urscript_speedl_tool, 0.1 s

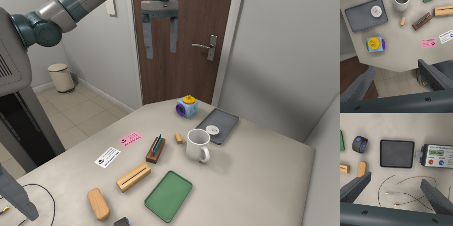R -276 300 75, 0 100 0, -70 0 -72, 128. L -27 208 664, 3 100 -6, -72 -2 -69, 110. Camera 522, 1 60 80, 100 -1 0

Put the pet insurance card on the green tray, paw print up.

speedl(in_tool([-0.007, -0.004, -0.004, 0.00, 0.00, 0.00]), a=5) # right
rq_move(0) # right
speedl(in_tool([-0.093, 0.004, 0.085, -0.12, 0.36, 0.18]), a=5) # left
rq_move(56) # left
